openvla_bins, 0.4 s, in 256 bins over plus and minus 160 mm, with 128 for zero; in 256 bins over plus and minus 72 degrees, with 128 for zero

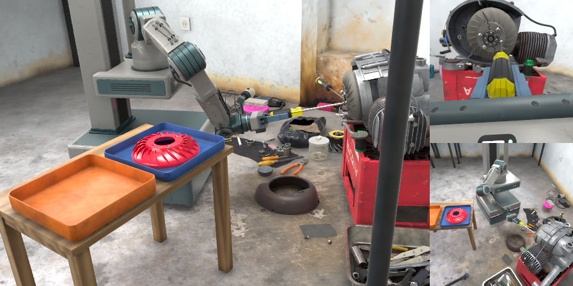R 249 -99 1619, 96 -17 -20, -16 24 -96, 31. Base. Camera 952, -6 -91 -42

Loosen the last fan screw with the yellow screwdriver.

127 127 126 64 138 141 49 128 128 128
